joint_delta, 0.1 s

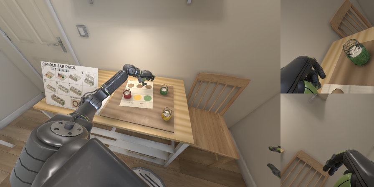R joints 75 99 -108 133 -72 -27 145, 422 -299 143, 71 27 -65, 61 23 76, 47, tips 15 16 124, 24 77 125, 6 77 125, -10 41 66, -21 39 59. L joints 40 45 -23 83 64 -56 -18, 620 327 84, 28 -7 -96, -85 43 -29, 24, tips 16 -19 106, 16 -74 107, 6 -44 75, -10 -40 66, -22 -39 59. Torso joints 343. Base. Head 34 44. Camera 89 46 536, 60 41 -69, 57 -82 0

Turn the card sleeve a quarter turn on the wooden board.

Rt499501500i500500500r500500500l500500501 L528497481449548487369501t500500500i499500500m500500500r500499500l501500499 B500500500
